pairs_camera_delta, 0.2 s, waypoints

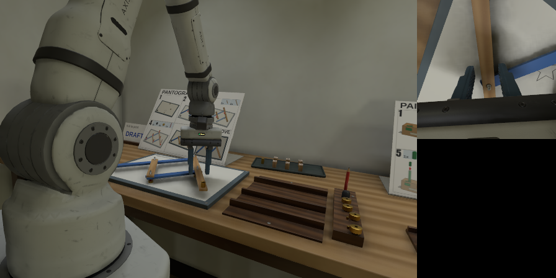R -27 88 705, -5 98 18, -99 -3 -14, 36. Camera 1038, 5 -98 -18

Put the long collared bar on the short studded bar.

position x=+0 y=-8 z=-1 rotation rx=-0.1 ry=+0.0 rz=-0.1 grip=+1
